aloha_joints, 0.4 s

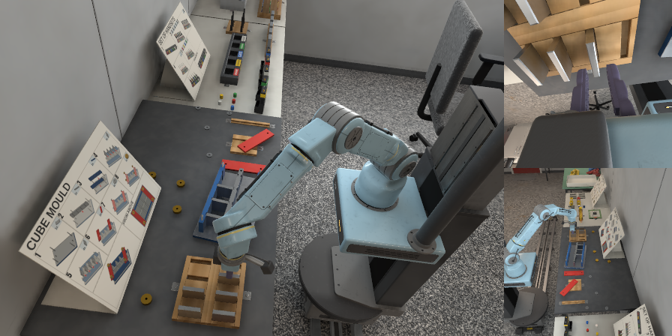R joints -36 49 9 76 -26 65 29, 525 410 84, 0 1 -100, 0 -100 -1, 22. Torso joints 473. Base. Camera 511 857 928, -1 -70 -71, -99 -8 10
[-0.635, 0.848, 0.157, 1.324, -0.447, 1.139, 0.506, 0.31, 0.473, 0.000, 0.000, 0.000]

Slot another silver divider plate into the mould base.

[-0.629, 0.862, 0.161, 1.330, -0.437, 1.119, 0.508, 0.31, 0.473, 0.000, 0.000, 0.000]
